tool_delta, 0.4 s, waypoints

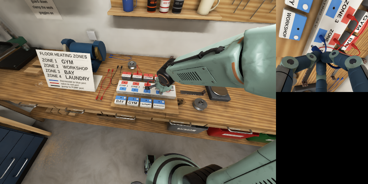R 144 481 373, 10 91 41, 21 -42 88, 1, tips 0 -11 147, 7 2 143, -7 2 143. Base. Camera 675, 0 82 58, 100 0 0

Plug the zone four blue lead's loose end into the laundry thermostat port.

R549480500479477539499t500507497i485494489m515494490 B500500500
